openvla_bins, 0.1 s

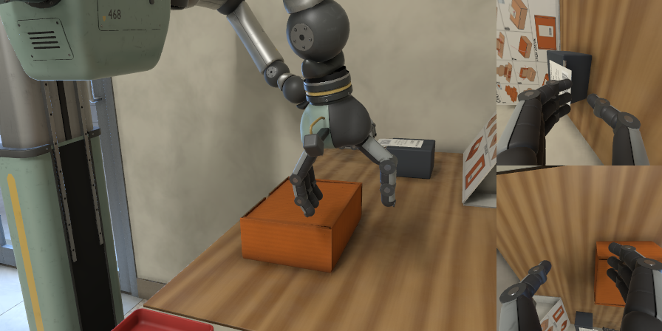R 140 44 656, 24 90 36, -90 6 44, 89, tips 0 -54 145, 23 53 147, 0 52 147, -23 52 147. L 314 -70 1255, 77 61 -18, -48 74 47, 23, tips 0 22 145, 23 -20 146, 0 -19 146, -23 -20 146. Base. Camera 1135, -5 -96 -28

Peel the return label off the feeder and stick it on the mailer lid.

128 128 128 128 128 128 180 128 128 128 128 128 128 128 128 128 128 128 128 131 128 126 128 128 128 47 128 128 128 128 128 128 128 128 128 128 128 128 128 128 128
